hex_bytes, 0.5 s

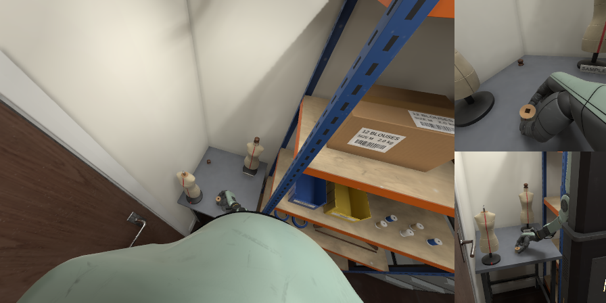R -59 1058 384, -66 74 11, 17 0 99, 16, tips 20 32 148, 20 82 150, 8 52 78, -13 49 70. Base. Head 21 52. Camera 1085, 0 79 61, 100 0 0

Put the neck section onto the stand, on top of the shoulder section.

BBB888534800800800FAE80080080080080080080081D7F37FF81C7F4800800800800800
